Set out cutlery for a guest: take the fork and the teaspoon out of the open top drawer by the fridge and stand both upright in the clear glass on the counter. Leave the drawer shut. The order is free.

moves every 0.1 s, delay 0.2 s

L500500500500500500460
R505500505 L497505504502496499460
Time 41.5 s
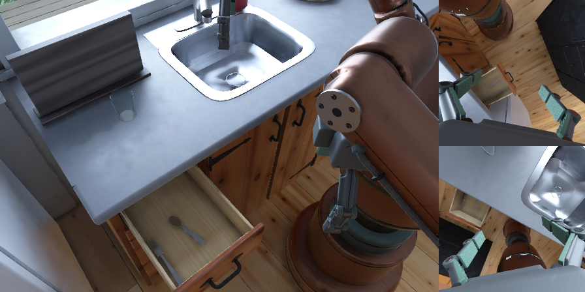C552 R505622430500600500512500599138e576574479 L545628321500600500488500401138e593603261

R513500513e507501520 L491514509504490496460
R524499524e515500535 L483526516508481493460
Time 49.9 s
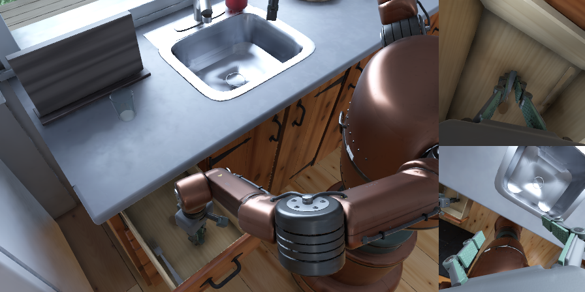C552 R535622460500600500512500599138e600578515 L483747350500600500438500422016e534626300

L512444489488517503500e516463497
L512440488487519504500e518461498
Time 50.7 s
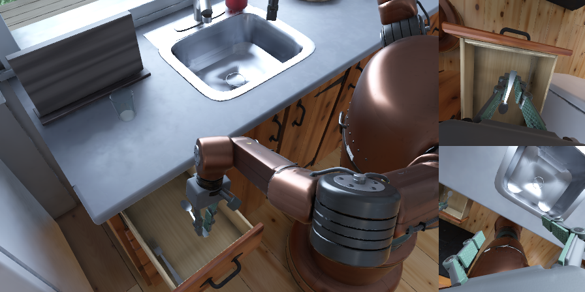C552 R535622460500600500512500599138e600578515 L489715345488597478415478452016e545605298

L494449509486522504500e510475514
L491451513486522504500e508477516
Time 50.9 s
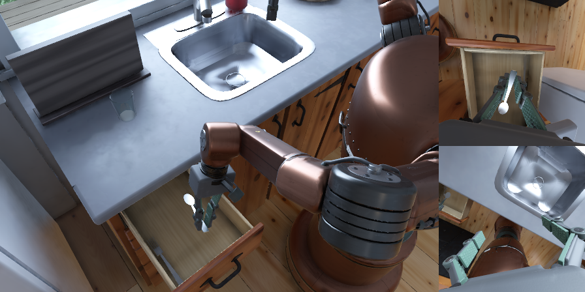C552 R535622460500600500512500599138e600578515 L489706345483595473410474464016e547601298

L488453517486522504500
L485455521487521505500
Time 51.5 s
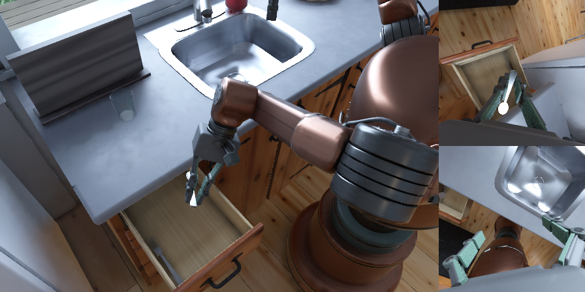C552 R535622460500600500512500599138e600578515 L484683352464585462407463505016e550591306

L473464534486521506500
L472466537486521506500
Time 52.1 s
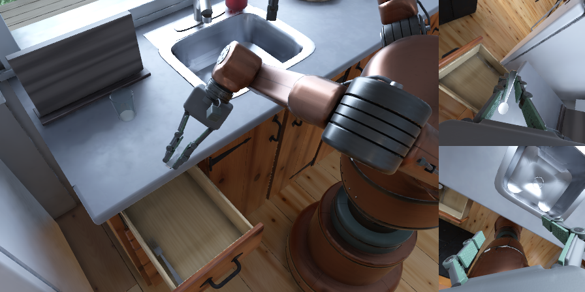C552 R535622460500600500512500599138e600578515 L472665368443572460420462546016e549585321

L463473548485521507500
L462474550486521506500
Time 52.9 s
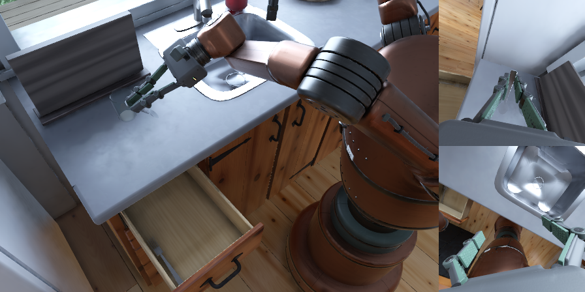C552 R535622460500600500512500599138e600578515 L448649399419551472455476586016e545588344

L458489556486520506500
L462492552487520505500e491523531
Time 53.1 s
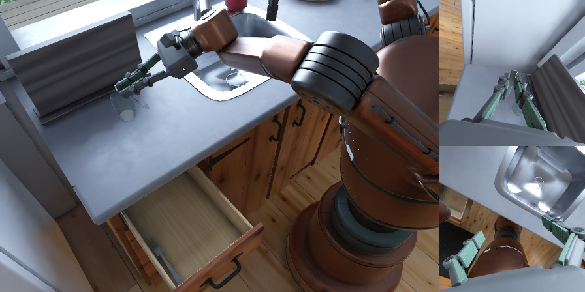C552 R535622460500600500512500599138e600578515 L441646408414546477466482592016e543590350

L469495543490517504500e493520525
L476497534492514504500
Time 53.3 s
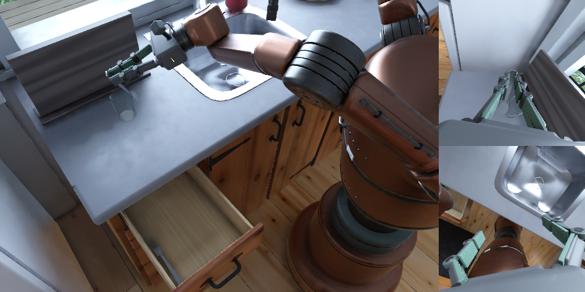C552 R535622460500600500512500599138e600578515 L434644418411542483477490597016e541594357

L485499521
hold
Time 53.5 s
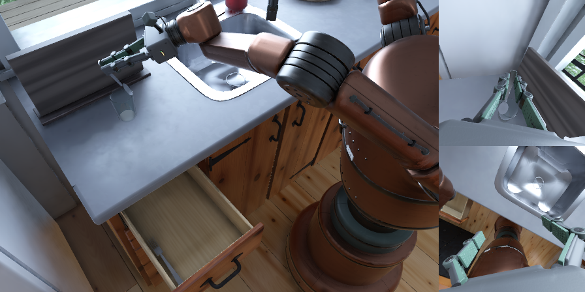C552 R535622460500600500512500599138e600578515 L428643426408539489487496599016e540598362

L497500503499502501500
hold
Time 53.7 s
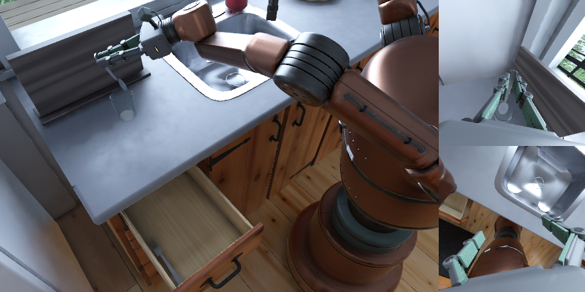C552 R535622460500600500512500599138e600578515 L425643430407537493493499600016e540600364

hold
hold
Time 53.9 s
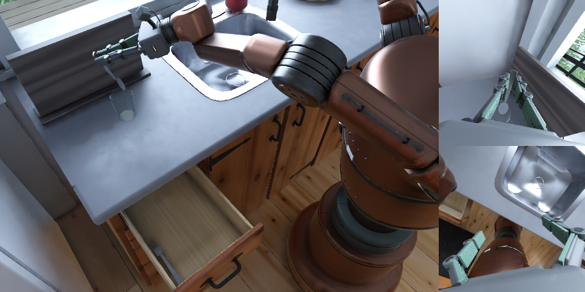C552 R535622460500600500512500599138e600578515 L424643431407536495494500600016e539601365

hold
L501507499
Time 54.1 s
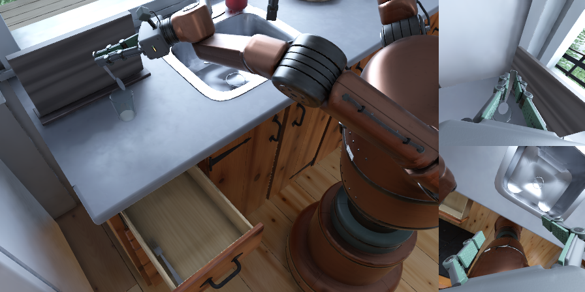C552 R535622460500600500512500599138e600578515 L424643431407536495495500600016e539601365

L501514500
L500524500
L500530500
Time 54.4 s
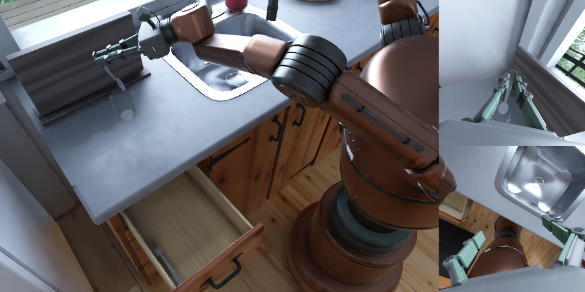C552 R535622460500600500512500599138e600578515 L424643431407536495494500600016e539601364

L500535500
L501537500e493515503
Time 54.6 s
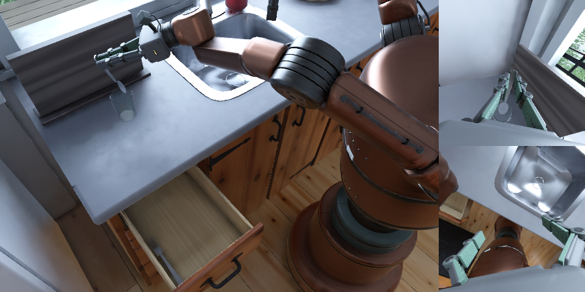C552 R535622460500600500512500599138e600578515 L424646431407536495494500600016e538602365

L501538500
L501535500
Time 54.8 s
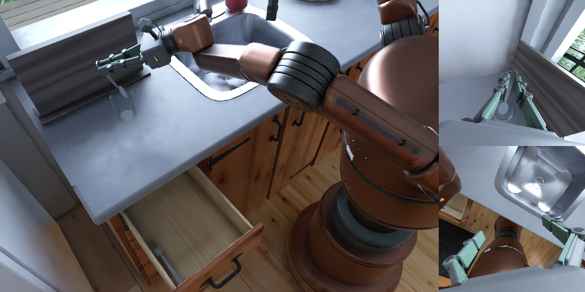C552 R535622460500600500512500599138e600578515 L424652431407536495494500600016e537605365

L501531500
L501525500
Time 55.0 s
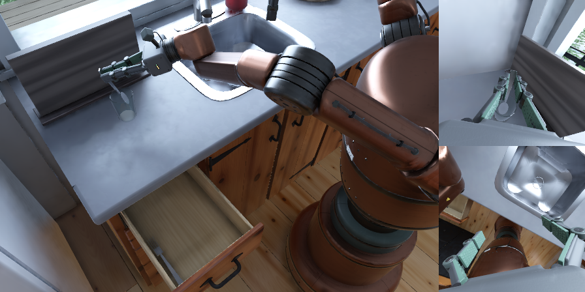C552 R535622460500600500512500599138e600578515 L424658431407536495494500600016e536607365

L501519500
L500514500e495511498
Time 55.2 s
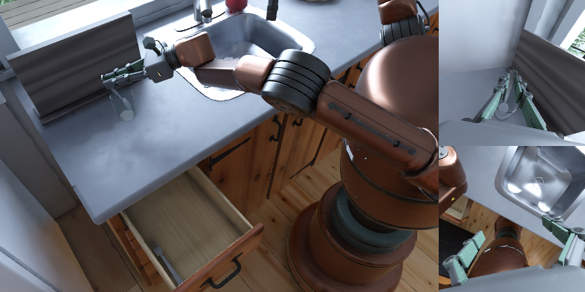C552 R535622460500600500512500599138e600578515 L424664431407536495494500600016e535610366

L500508500
hold
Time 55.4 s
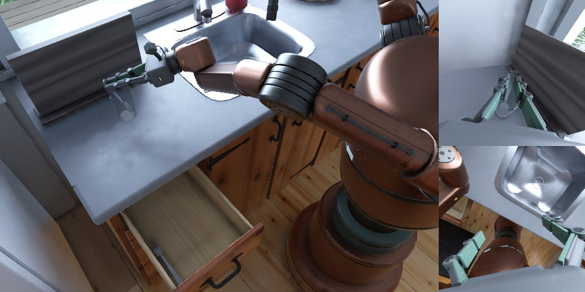C552 R535622460500600500512500599138e600578515 L424667431407536495494500600016e534612366

hold
hold
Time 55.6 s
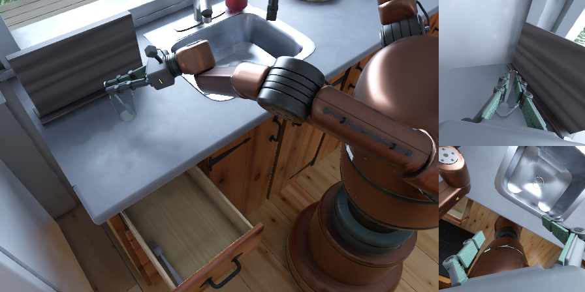C552 R535622460500600500512500599138e600578515 L424669431407536495494500600016e533613365

hold
hold
L500500499500500500517
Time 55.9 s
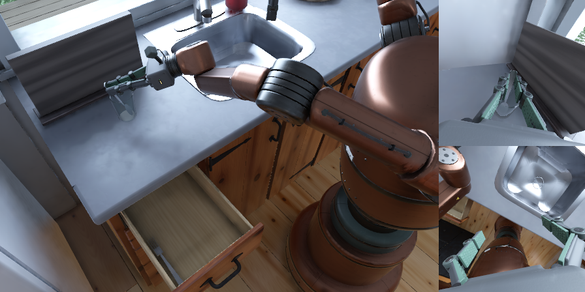C552 R535622460500600500512500599138e600579515 L424669431407536495494500600016e533614365

hold
hold
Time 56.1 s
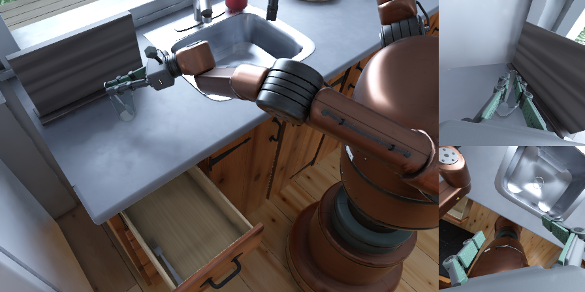C552 R535622460500600500512500599138e600579515 L424669431407536495494500600016e533614365

hold
hold
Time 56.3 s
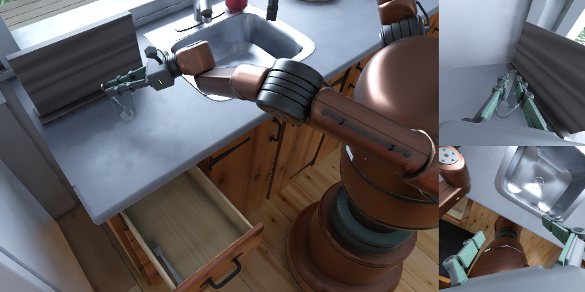C552 R535622460500600500512500599138e600579515 L424669431407536495494500600024e533614365

hold
hold
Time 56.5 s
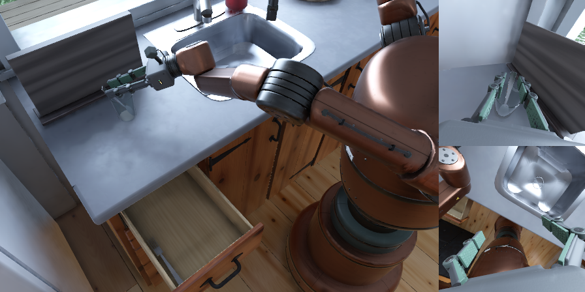C552 R535622460500600500512500599138e600579515 L424669431407536495495500600033e533614365

hold
L509495499502498499500
L518491498503495498500
L528486495506491497500
L534486490509487496500
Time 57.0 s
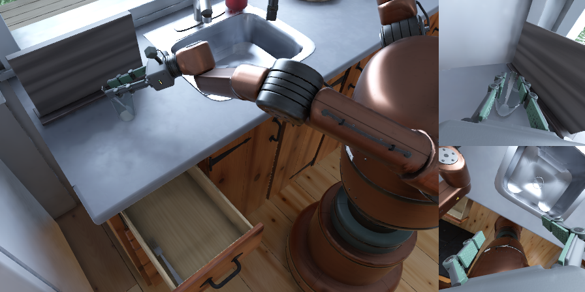C552 R535622460500600500512500599138e600579515 L425669431407536495494500600033e533613365

L537489482512484495500
L538494474513481494500
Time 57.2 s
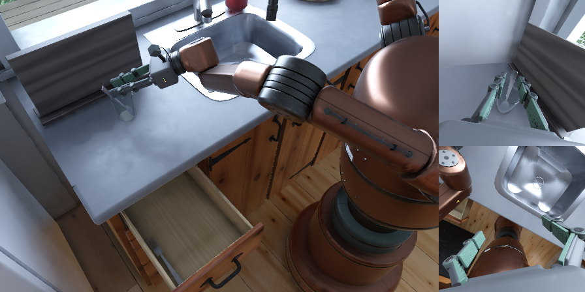C552 R535622460500600500512500599138e600579515 L428667430408538492490497600033e534611365

L536498466514480493500e506480485
L534503462514479493500e505483482
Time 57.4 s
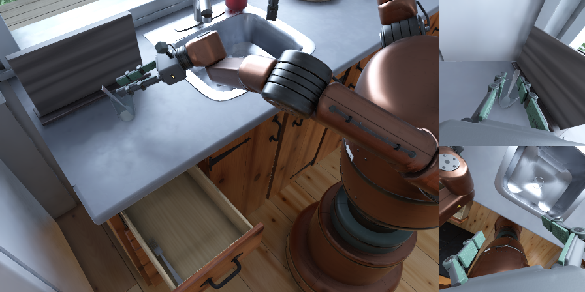C552 R535622460500600500512500599138e600579515 L434665429409540487483492598033e535607364

L531506458514479493500e503486478
L528511456515479493500e501490475
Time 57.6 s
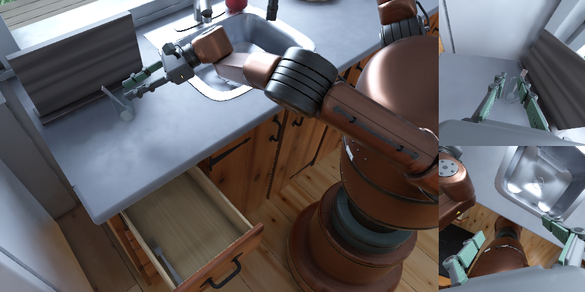C552 R535622460500600500512500599138e600578515 L440665424412545481472485595033e536604361

L525515453515479492500e500492471
L523517450515479492500
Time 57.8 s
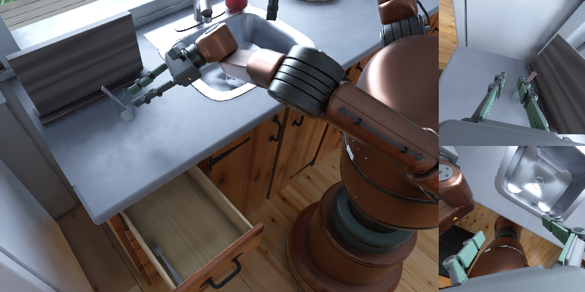C552 R535622460500600500512500599138e600578515 L445665417417549476461479590033e537601358

L522518449514479492500
L520521449514479492500
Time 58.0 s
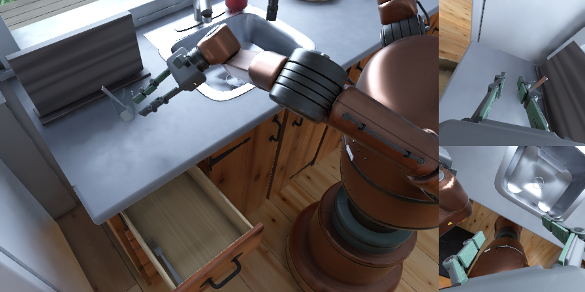C552 R535623460500600500512500599138e600578515 L449667410421555471451473583033e537600353

L518522449514479492500
L516524449514479492500e499502463
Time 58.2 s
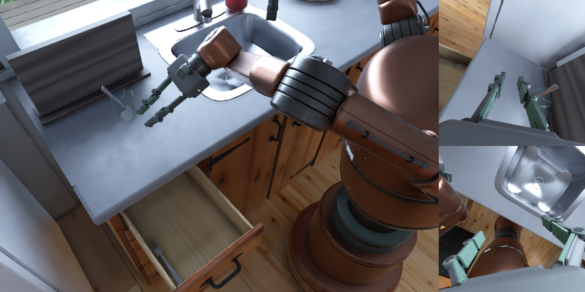C552 R535622460500600500512500599138e600578515 L453670402427561467441469574033e537599347

L516524448514479493500e500503462
L515525449514479493500e501504461
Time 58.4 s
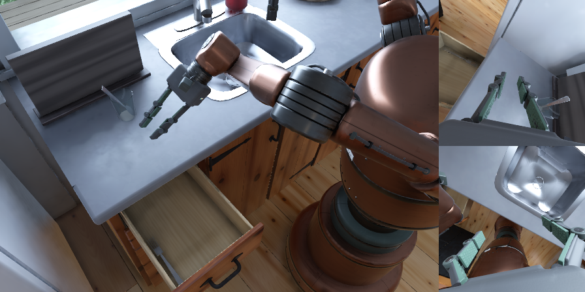C552 R535622460500600500512500599138e600578515 L456674394434566464431466564033e536600341

L514526450514479493500e501507460
L512526450514479493500e501510460
